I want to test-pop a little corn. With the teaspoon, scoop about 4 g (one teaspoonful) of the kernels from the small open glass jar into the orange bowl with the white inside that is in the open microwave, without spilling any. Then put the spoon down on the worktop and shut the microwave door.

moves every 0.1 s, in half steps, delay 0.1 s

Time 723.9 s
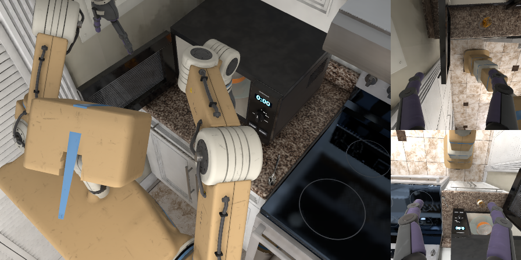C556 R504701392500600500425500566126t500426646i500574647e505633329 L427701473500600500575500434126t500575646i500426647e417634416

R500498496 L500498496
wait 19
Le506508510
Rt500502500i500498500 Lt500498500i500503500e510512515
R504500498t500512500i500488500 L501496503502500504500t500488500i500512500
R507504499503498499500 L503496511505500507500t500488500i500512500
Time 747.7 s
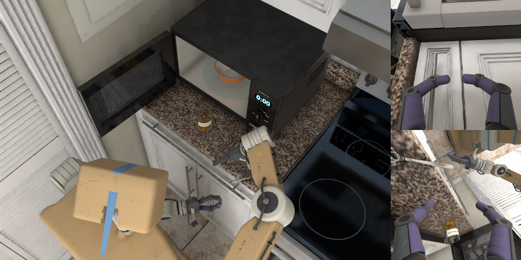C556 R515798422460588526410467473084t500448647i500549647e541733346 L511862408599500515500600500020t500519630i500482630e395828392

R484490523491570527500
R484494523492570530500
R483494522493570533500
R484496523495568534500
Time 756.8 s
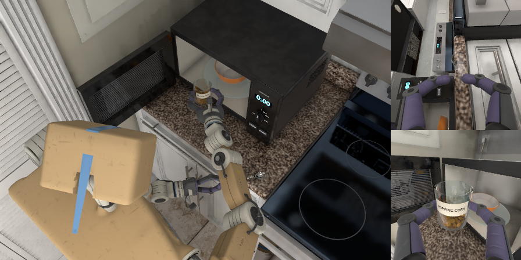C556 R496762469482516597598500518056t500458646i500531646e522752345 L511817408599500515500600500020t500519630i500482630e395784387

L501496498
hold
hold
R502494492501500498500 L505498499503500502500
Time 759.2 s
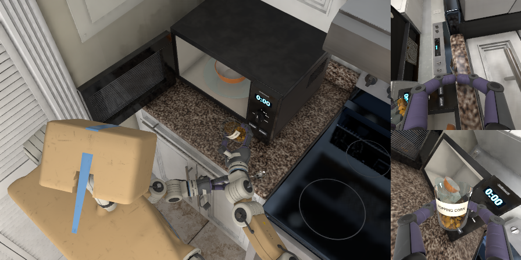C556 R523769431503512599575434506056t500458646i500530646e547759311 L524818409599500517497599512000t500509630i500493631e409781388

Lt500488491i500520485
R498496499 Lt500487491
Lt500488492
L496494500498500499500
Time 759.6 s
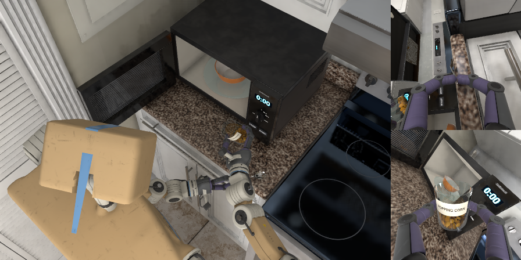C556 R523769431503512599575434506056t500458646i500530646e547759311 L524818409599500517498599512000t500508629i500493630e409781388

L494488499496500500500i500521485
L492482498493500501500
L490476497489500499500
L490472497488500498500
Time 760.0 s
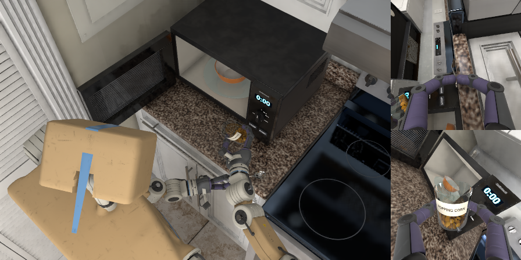C556 R523769431503512599575434506056t500458646i500530646e547759311 L523815409599501517498600508000t500508629i500494630e406782388

L490472497489500499500
L491478500492500498500
L494484499495500497500
L497490498
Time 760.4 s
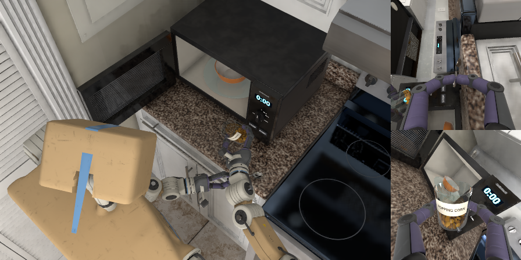C556 R523769431503512599575434506056t500458646i500530646e547759311 L521811409599500517499600501000t500508629i500494630e402782387

hold
L498496499500500500500
hold
hold
hold
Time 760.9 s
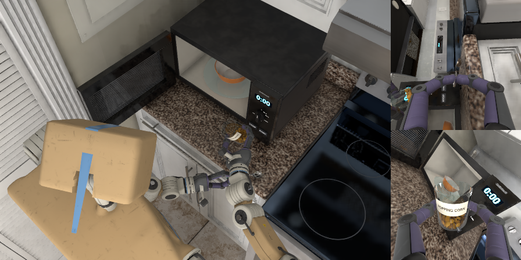C556 R523769431503512599575434506056t500458646i500530646e547759311 L521810409599500517500600500000t500508629i500494630e402782387

hold
R496496500
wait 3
L490492501
R497498498 L479488504
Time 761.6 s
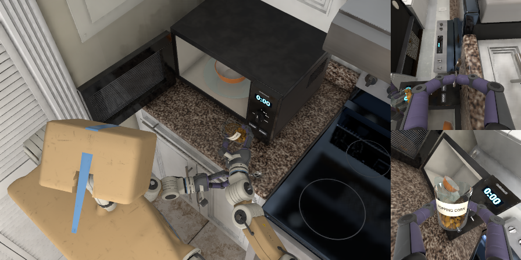C556 R523769431503512599575434506056t500458646i500530646e547759311 L521810409599500517500600500000t500508629i500494630e402782387

R497498498499500497500 L465484510499502497500
R497500498500500496500 L453478514500504496500
R499504497499500493500 L436470519501504494500
R499508497500500491500 L425464522501504494500
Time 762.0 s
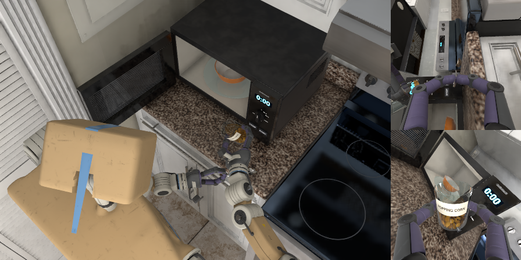C556 R523770431503512599574432506056t500458646i500530646e547759311 L513807411599499515501600500000t500508629i500494630e395783388

R500510496502500488500 L416460526501506494500
R501512494502500485500 L414458525501506494500
R503514495500500484500 L416458526501506494500t500489494i500520484
R504516493500500484500 L418460527501506494500
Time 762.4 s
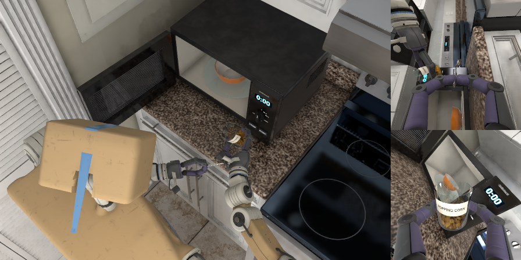C556 R523773430504511599567426505056t500458646i500530646e546760310 L496799417599496512504600500000t500508629i500494630e377781392

R504516493502500485500 L424460524501506494500
R504516493503500483500 L433456521500506496500
R503516495501500482500 L451454518501504503500
R501516494501500482500 L470454515499502511500
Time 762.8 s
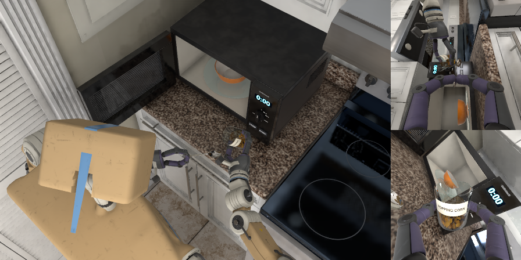C556 R524778429505509599556417505056t500458646i500530646e545761310 L480789422600495507505600500000t500508629i500494630e359773398

R504516493502502485500 L493454508499502518500
R504516493502502485500 L511452504500502521500
R504514493502500485500 L522450501498500524500
R504512493502500485500 L528450500498500529500
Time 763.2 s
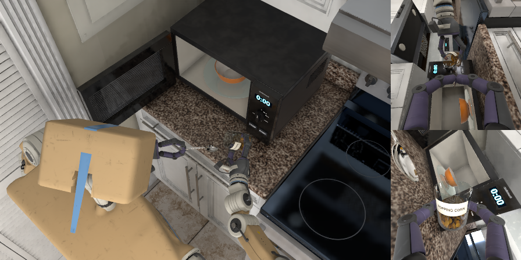C556 R525781428507508599547412504056t500458646i500530646e544763309 L480781424600508506492600499000t500508629i500494630e356770403

R504512493501500487500 L528452500498500529500
R503510495501500489500e501498505 L528454500499500527500
R500506496500500491500 L523460499498500524500
R502502497 L518466501500500521500
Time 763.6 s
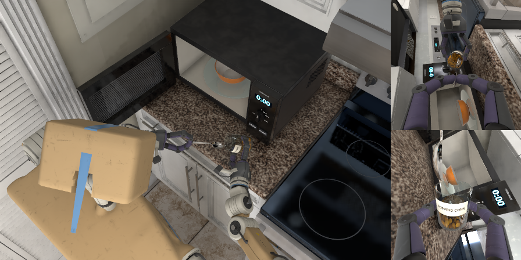C556 R526784428507507600539408503056t500458646i500530646e544763310 L487772424595529506471596497000t500508629i500494630e365768418

L512476500499502513500
L506484497500502509500
L502490497
Rt500527494i500464486
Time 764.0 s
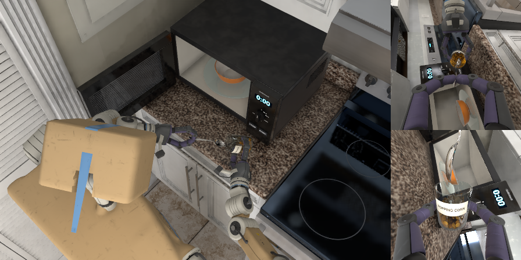C556 R526785428508507599538408503056t500458646i500530646e544763310 L488769425593536506464593497000t500508629i500494630e370765425

hold
hold
R499496497
hold
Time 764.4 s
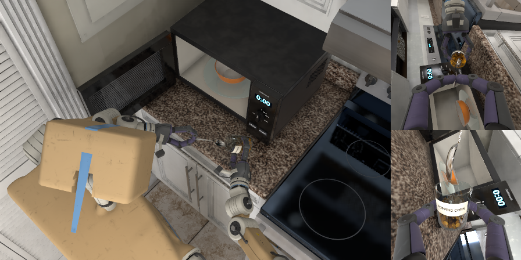C556 R526785428508507599538408503056t500458646i500530646e544763310 L488769425593536505464593497000t500508629i500494630e371764426

R500496496 Li500520483
hold
hold
hold
R499496497501500498500 L509502500500500504500
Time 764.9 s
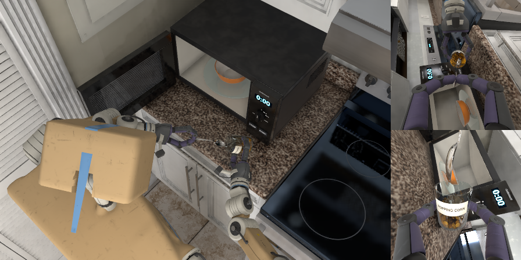C556 R526785427508507599538408503056t500458646i500530646e544763310 L488769425593536505464593497000t500508629i500494630e371764426

L519506504501500507500
L523508508501502510500
L527510509500502512500
L531510506499502513500
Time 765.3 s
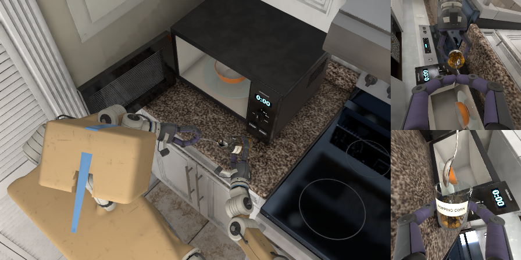C556 R526784427508507599537407503056t500458646i500530646e544763310 L493771427591542505458591497000t500508629i500494630e378763430

L532512500500500512500
L529512498501500507500
L524510498500500504500
L523508499
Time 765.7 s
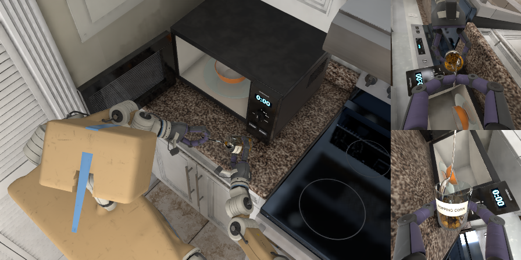C556 R526784427508507599538407503056t500458646i500530646e544763310 L499774427588547504453588497000t500508629i500494630e385763432

R499496497501500498500 L523508499
L523510499
R498496499499500497500 L522510498501500498500
R498496499500500496500 L517508498500500496500
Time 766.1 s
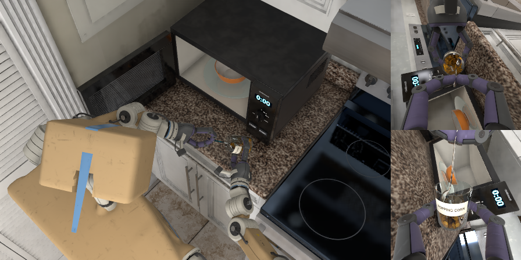C556 R526785427508506600537407503056t500458646i500530646e544763310 L504777428588548504452588497000t500508629i500494630e390764431

R499496497501500494500 L513510498499500493500
R498496496501500494500 L508512498500500491500
R498496496501500494500 L504512498501500487500
R497496498501500489500 L501514498501500482500
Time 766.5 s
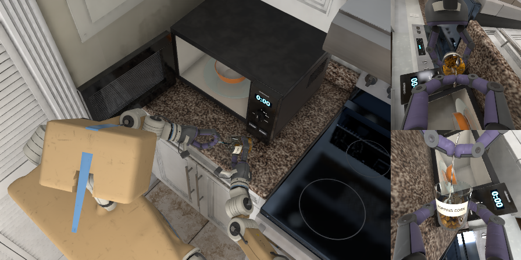C556 R526785427508506600533406503056t500458646i500530646e544763310 L507779428590543504457590497000t500508629i500494630e390767428

R497496498502500485500 L498518499501498478500
R497494498501500482500 L497520498503498474500
R498494499502500480500 L495520497502500471500
R498496499502500480500 L495520497502500471500
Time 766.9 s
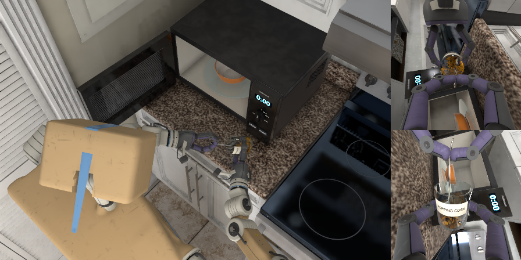C556 R526784427509504600522402502056t500458646i500530646e543763310 L507783428596528504472596498000t500508629i500494630e384772420

R497496498501500482500 L497520498503498470500
R498496496501500487500 L497520498503498470500
R498496496500500491500 L498518496502500471500
L497514498502500471500
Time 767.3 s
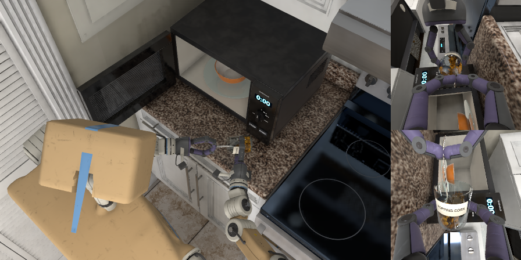C556 R526784427509503600510401502056t500458646i500530646e543763311 L506787428600507505493600500000t500508629i500494630e381776412

L499514497501500470500
L501514498501500470500
L501512498502500471500
L504512498501500473500
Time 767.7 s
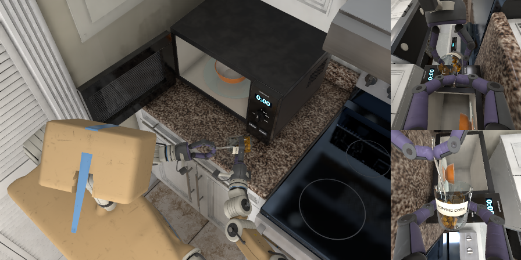C556 R526784427509502600510400502056t500458646i500530646e543763311 L506790428599484504516599501000t500508629i500494630e386779406

R499496497501500503500 L505512499501500473500
L505512499502498471500
L508510498502498471500
L508510498502500476500
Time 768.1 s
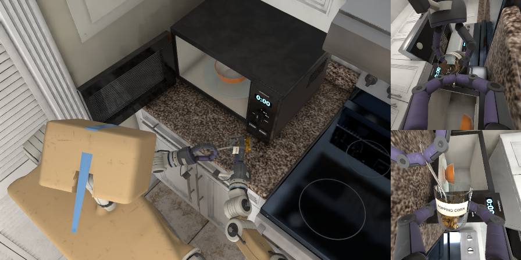C556 R526784427509502600511401501056t500458646i500530646e543763311 L507793428594467505533594503000t500508629i500494630e394780405

L505504499504500481500
R498496499500500504500 L497494498508498493500
R498496499500500509500 L489484499513496510500
R498496499500500509500 L480474498509498524500
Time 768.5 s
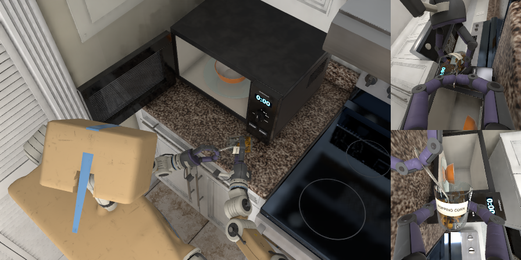C556 R526784427509503600513401502056t500458646i500530646e543763311 L508793428591458504541591507000t500508630i500494630e403779404

R497496498500500509500 L479468497501500531500
R499496497500500509500 L480470495487502527500
R501498498500500509500 L484476496476502521500
R501498498501500507500 L487482495475502516500
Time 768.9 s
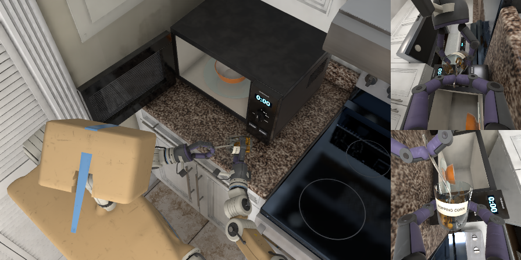C556 R526784427509504600520402502056t500458646i500530646e543763310 L504788428597477504523597504000t500508630i500494630e387779406

R499496497500500504500 L486486497481500510500
R499494497500500504500 L483492497494500503500
L480496498506500497500
R499496497501500503500 L483498497512500495500
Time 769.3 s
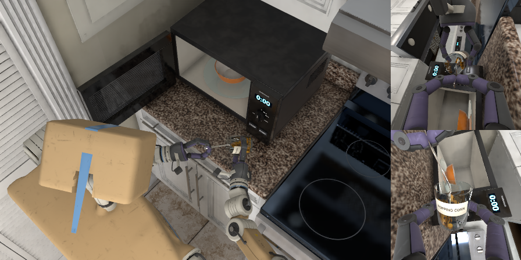C556 R526784427509504600524403502056t500458646i500530646e543763310 L501787427598483506517598494000t500508630i500494630e381779405

L485500498512500495500
L489500499509500496500
hold
hold
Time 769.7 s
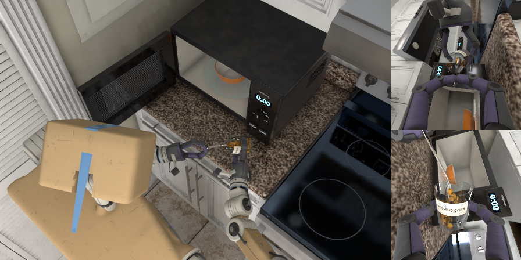C556 R526784427509504600525403502056t500458646i500530646e543763310 L498787427598480505520598501000t500508630i500494630e379778405

hold
hold
hold
hold
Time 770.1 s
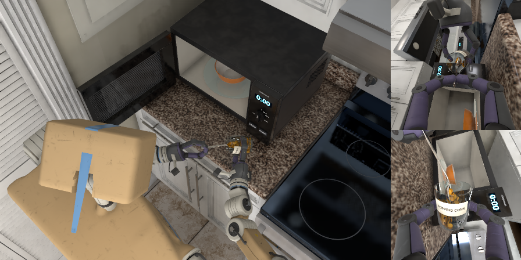C556 R526784427509504600524403502056t500458646i500530646e543763310 L499787427598480505520598501000t500508630i500494630e379778405

R501498498 L498496496
R503498499 L495496497
R505498499 L492496498
R510498499 L488494498
R514500499 L486494497
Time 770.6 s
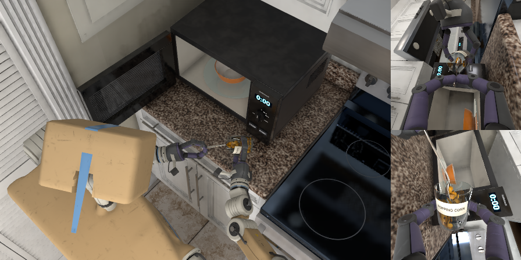C556 R527785427509504600524403502056t500458646i500530646e543763310 L498787427598480505520598501000t500508630i500494630e378778405

R514500499 L483494497
R515500497501500503500 L480492498
R518500497499500506500 L479492497
R516502496500502512500 L478492499501498498500
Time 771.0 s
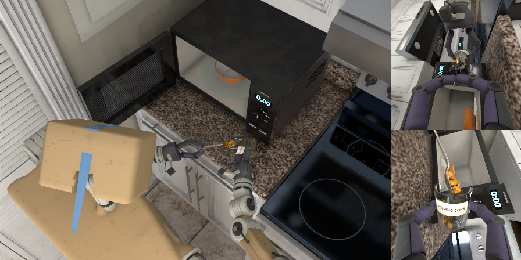C556 R530785428508504600525403502056t500458646i500530646e544763310 L494786427598480505520598501000t500508630i500494630e375777405

R514502496501502514500 L479492504501494498500
R510504494503504520500e500500500 L481492510501492498500
R510502494502504524500 L486492513501490498500
R510502494500504528500 L490496517501488498500
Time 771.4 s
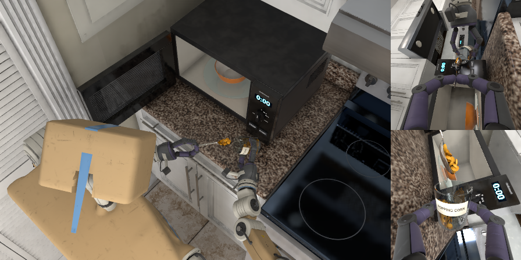C556 R534787427510505599538407501056t500458646i500530646e544763309 L490785429597480509520598502000t500508630i500494630e370777403

R511502493500504528500 L493494524501484498500
R511502493502504529500 L497494530498482499500
R508504493502504529500 L499496534498482499500
R508504493502506529500 L502496540501482498500
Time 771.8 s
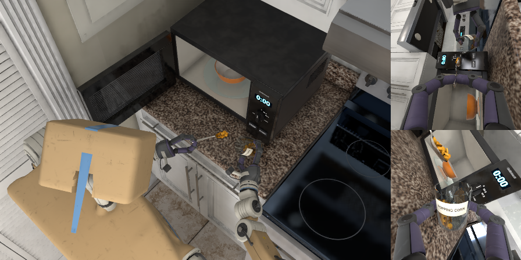C556 R536788426511506599556417499056t500458646i500530646e544764307 L489784435596479520521598504000t500508630i500494630e371778400

R509502492502506529500 L504494546501482498500
R509502492502504529500 L505492549500482500500
R511502493502504529500 L506492554500482500500
R508502493502504529500 L506492559500484500500
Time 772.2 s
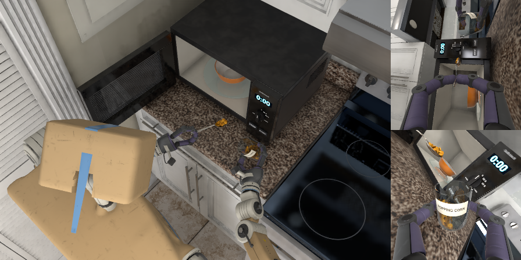C556 R538789425513508599572431496056t500458646i500530646e543766305 L490784445592478532520598507000t500508630i500494630e376779400

R508502493502504529500 L508492560500484500500
R508502493502504529500 L508490562499484502500
R511502493502504529500 L508492562499484502500
R508502493501504531500 L508490562499484502500
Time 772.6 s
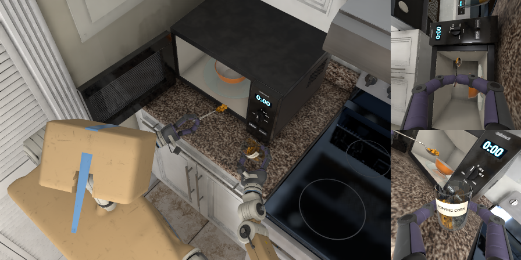C556 R540790424515509599584445493056t500458646i500530646e542766303 L491783457589478540519598509000t500508630i500494630e381780402

R508502493501506531500 L510492563500486500500
R508502493502506529500e501500498 L513492563500486500500
R508504493502504529500 L514492561499486502500
R511502493502504529500 L513492558499488502500
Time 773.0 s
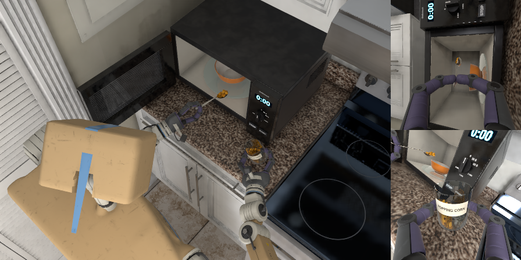C556 R542792423516512598593465489056t500458646i500530646e542767302 L494782471584478549518598511000t500508630i500494630e388779405

R511502493502504529500 L514494556499490502500
R509502492500504528500 L516496557499490502500
R508502493501504526500 L518494557499490502500
R507502495502504522500 L519494555497492501500
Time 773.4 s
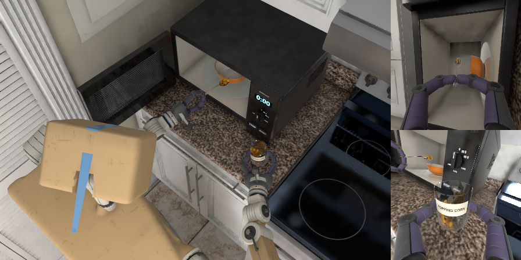C556 R545793422516514598598486486056t500458646i500530646e542767300 L497781484580480556516598512000t500508630i500494630e397777411

R506500494502504517500 L519496555497492501500
R503500495502502513500 L520496553499492502500
R502498497501500510500 L518496549499492502500
R501496498500500504500 L515494546500494500500
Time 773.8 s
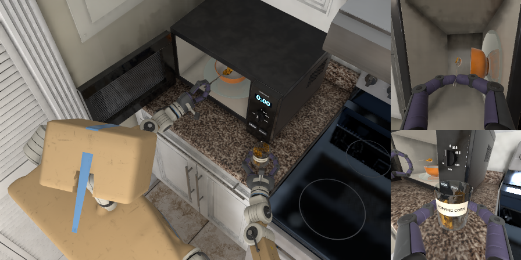C556 R546794421516515598599499484056t500458646i500530646e541768299 L501781496577480560515598512000t500508630i500494630e407773417

L514494540500494500500
L512496532499496502500
L509496524499496502500
L504494516t500490494i500521482
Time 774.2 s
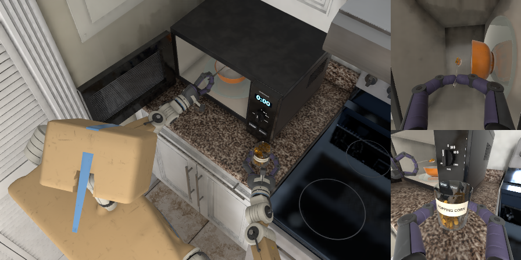C556 R547794421516516597599501484056t500458646i500530646e542768299 L505781505575480563515598513000t500508630i500494630e417766422

L502494508
hold
hold
hold
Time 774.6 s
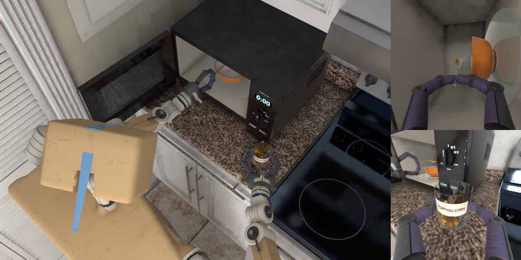C556 R546794421516516597599501484056t500458646i500530646e542768299 L506781508574481564514598513000t500508630i500494630e421763424

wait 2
L495494497
hold
L496494495
hold
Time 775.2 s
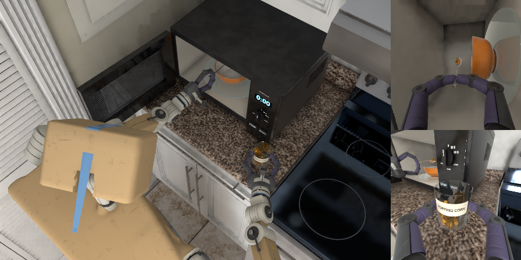C556 R546794421516516597599501484056t500458646i500530646e542768299 L506781508574481564514598513000t500508630i500494630e421763424

hold
hold
L498496496496498500500
L497496494489498499500
L497496494481498496500
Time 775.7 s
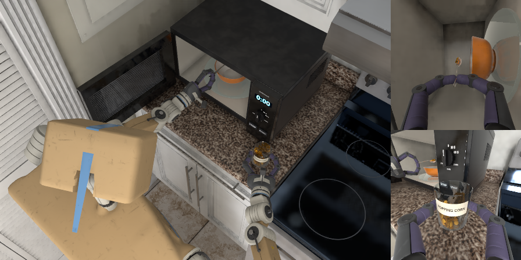C556 R546794421516516597599501484056t500458646i500530646e542768299 L506781508574482565514598511000t500508630i500494630e420764424

L497496494475498495500
L497498494468498496500
L497500494464498495500
L496498495462496494500
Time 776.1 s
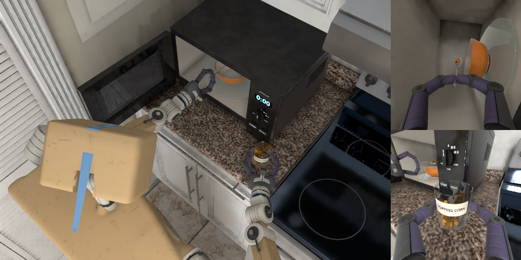C556 R546794421516516597599501484056t500458646i500530646e542768299 L505782508572496569518598487000t500508630i500494630e415768420

L498498496463496493500
L499498497464496491500e504498498
L499496497464494486500
L499496497468492484500
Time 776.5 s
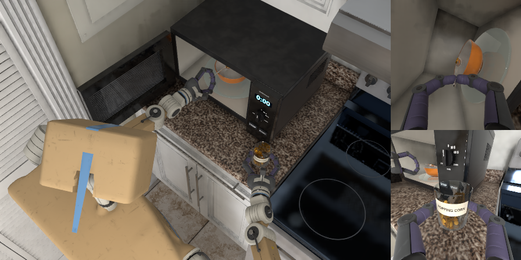C556 R546794421516516597599501484056t500458646i500530646e542768299 L505782507571508570524591465000t500508630i500494630e415769418

L499498497468490479500
L502496497469490478500
L500496496469488478500
L499494497470488476500
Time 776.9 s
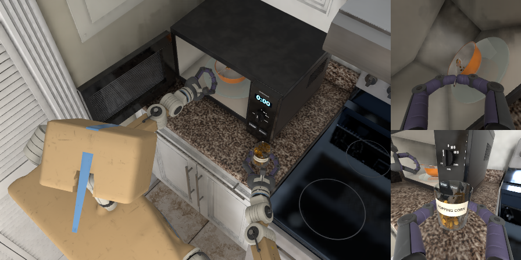C556 R546794421516516597599501484056t500458646i500530646e541768299 L506783507567515572539576448000t500508630i500494630e418770416

L499496497470488476500
L499496497471490479500
L499494497471490479500
L500494500470488476500
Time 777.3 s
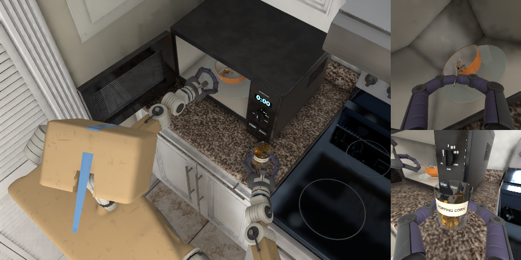C556 R546794421516516597599501484056t500458646i500530646e542768299 L506783507564521574556552436000t500508630i500494630e423769412

L498496499470488476500
L499496497470490476500
L499494497472488477500
L498494499472488477500
